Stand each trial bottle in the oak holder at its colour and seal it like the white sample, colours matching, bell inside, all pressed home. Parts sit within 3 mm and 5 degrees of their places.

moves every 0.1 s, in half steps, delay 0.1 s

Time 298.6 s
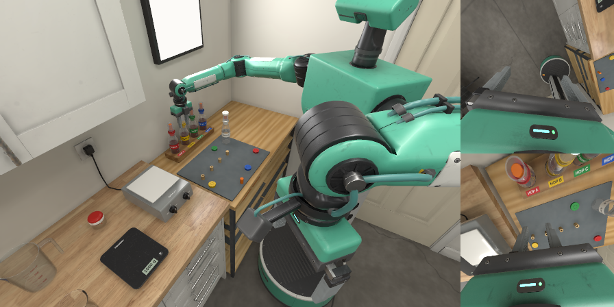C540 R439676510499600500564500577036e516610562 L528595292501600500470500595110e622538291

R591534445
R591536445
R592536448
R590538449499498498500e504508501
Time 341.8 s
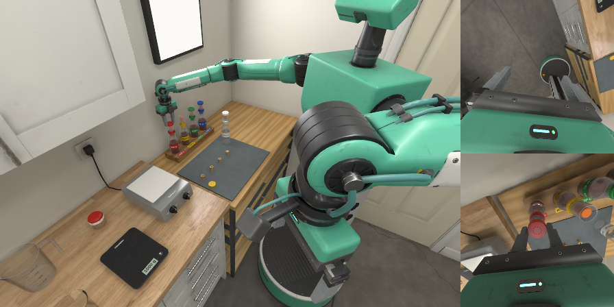C540 R413681526500600500564500577041e503610547 L528595292501600500470500595110e622538291

R504500501
hold
R504494501
R505476497
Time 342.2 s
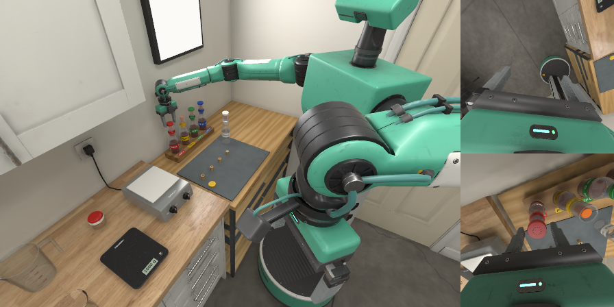C540 R413681526500600500564500577056e503610547 L528595292501600500470500595110e622538291

R510458493
R532464468
R558482444
R571506429
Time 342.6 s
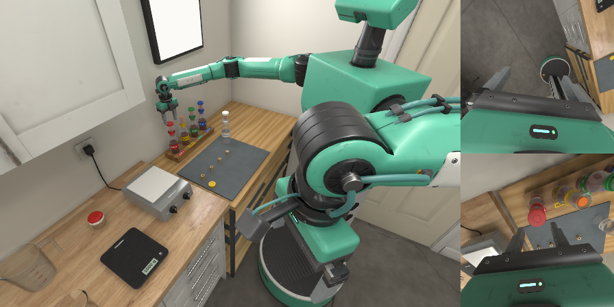C540 R418675521500600500564500577056e505607550 L528595292501600500470500595110e622538291

R572526425
R572540425
R569544426
R569548428498498499500
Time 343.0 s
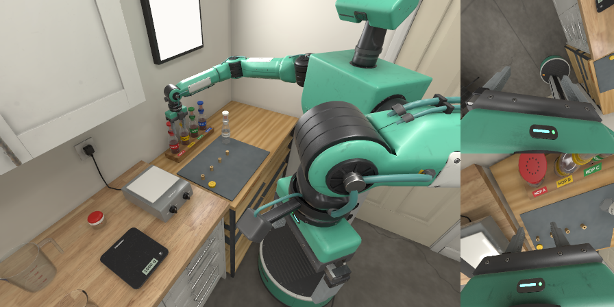C540 R433681505500600501564499577056e510609555 L528595292501600500470500595110e622538291

R568548430e499514496
R568550430
R568550430
R568554432
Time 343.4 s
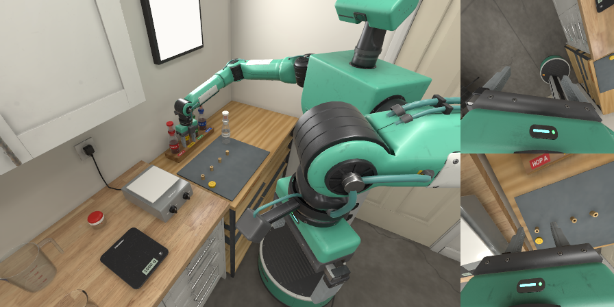C540 R447692489500600500564500577056e510613555 L528595292501600500470500595110e622538291

R565558433
R563558435
R561560434498500499500
R562564437
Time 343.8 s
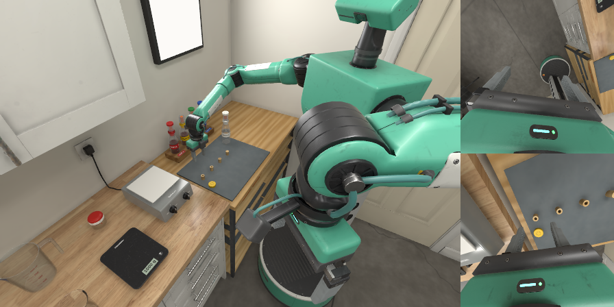C540 R461705475500600500563500577056e509620551 L528595292501600500470500595110e622538291

R559568440
R553570445
R544570455
R531558472
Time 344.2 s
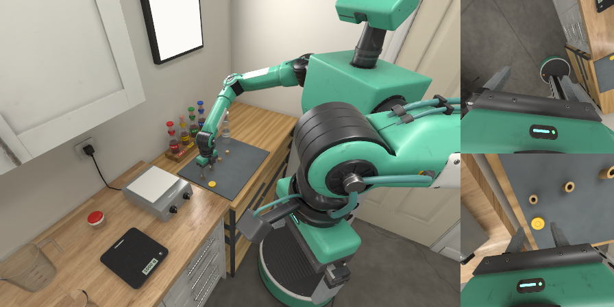C540 R473720462501600500563500577056e507629543 L528595292501600500470500595110e622538291

R516542488
R507522498
hold
hold
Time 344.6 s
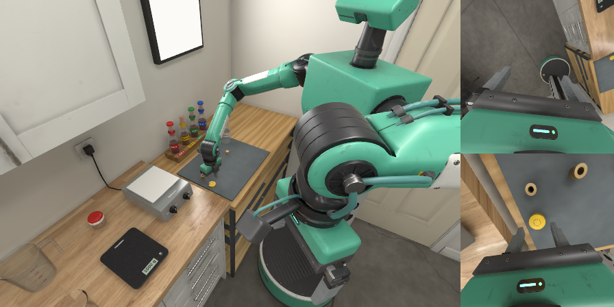C540 R476728459501600499564500577056e507635539 L528595292501600500470500595110e622538291

hold
hold
hold
R501500502
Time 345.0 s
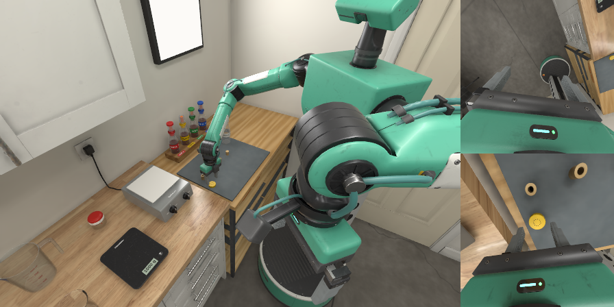C540 R476728459501600499563500577056e507635539 L528595292501600500470500595110e622538291

R501500504
hold
hold
hold
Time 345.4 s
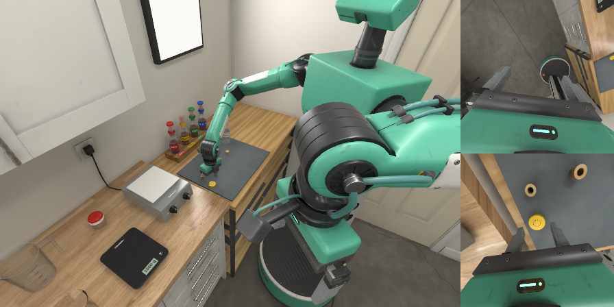C540 R476728459501600499564500577056e508635539 L528595292501600500470500595110e622538291

R502516501
R502536501
R502540501
R501532502
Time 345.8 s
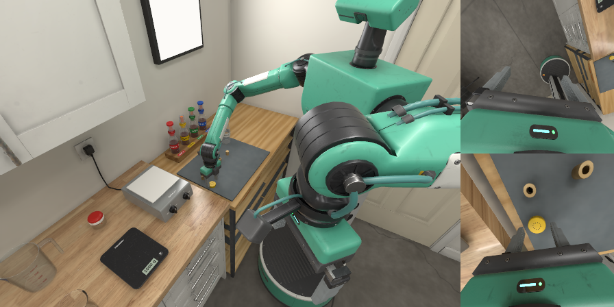C540 R476734459501600499564500577056e508637537 L528595292501600500470500595110e622538291

R501518502
hold
hold
hold
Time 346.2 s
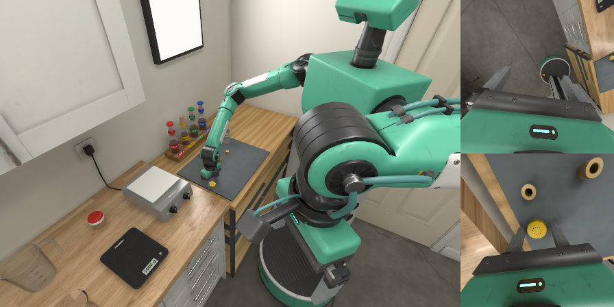C540 R476737459501600499564500577056e508639536 L528595292501600500470500595110e622538291

R502498501500498500460
R502498501500498500460
R502498501500500500460
R501498502500500500490
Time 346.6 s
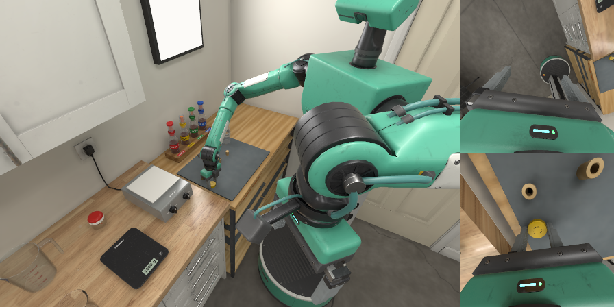C540 R476737459501600499563500578040e508639536 L528595292501600500470500595110e622538291

R501486502500500500490
R498464506500500500490
R491444518
R480428540
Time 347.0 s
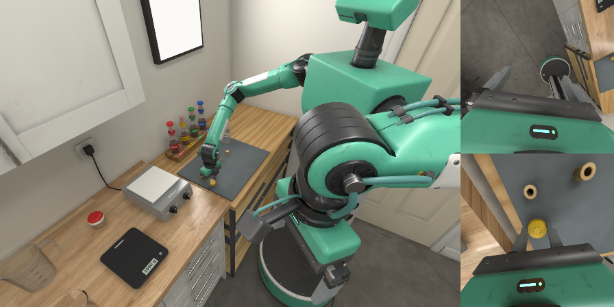C540 R475732460501600499563500578040e508637537 L528595292501600500470500595110e622538291

R473422557
R465422569e506444550
R462426572
R459428576
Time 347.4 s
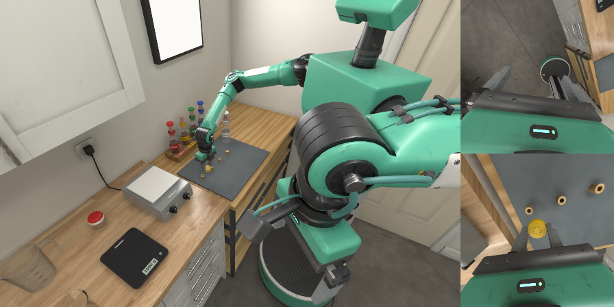C540 R468715473501600499563500578040e509626548 L528595292501600500470500595110e622538291

R459432576
R459434578
R459436578
R458438580
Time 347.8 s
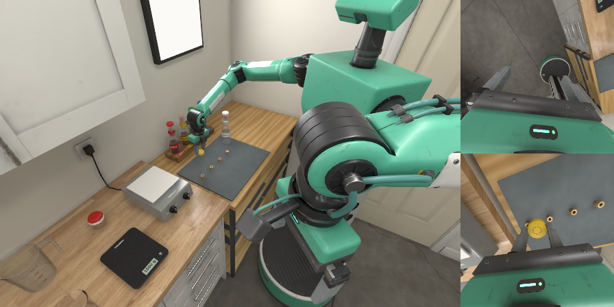C540 R459701489501600499563500578040e513617558 L528595292501600500470500595110e622538291

R456440581
R455440583
R457442583
R457442583
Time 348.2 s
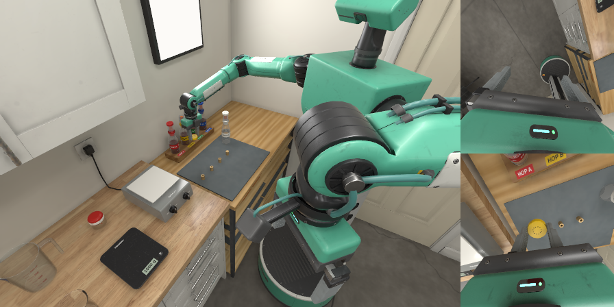C540 R449688507501600499563500578040e518610565 L528595292501600500470500595110e622538291

R455444583
R455446583
R455448585
R454452587
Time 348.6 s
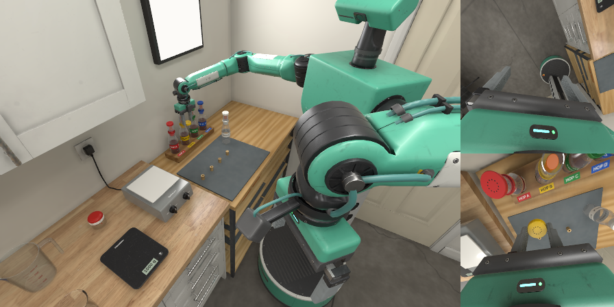C540 R439676525501600499563500578040e520606568 L528595292501600500470500595110e622538291

R454458587501500502500e490484493
R455470585
R464488569
R477512543
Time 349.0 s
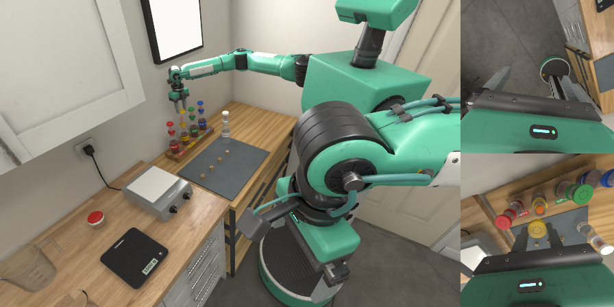C540 R428669543500600499563500578040e519603567 L528595292501600500470500595110e622538291

R489520522
hold
hold
hold
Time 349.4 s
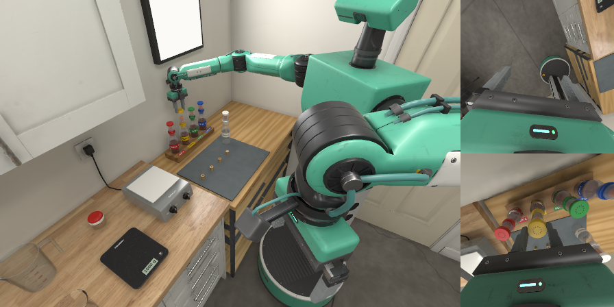C540 R425672548500600500563500578040e517604565 L528595292501600500470500595110e622538291

hold
hold
hold
R503498497
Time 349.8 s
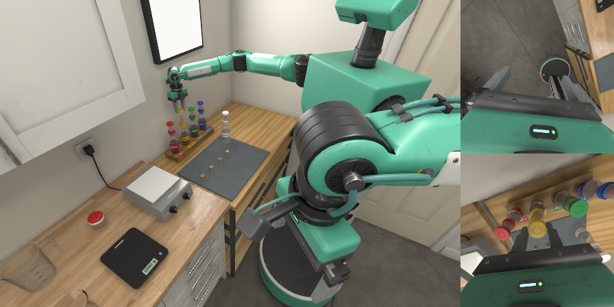C540 R426672548500600500563500578040e517604565 L528595292501600500470500595110e622538291

hold
hold
hold
R504514499
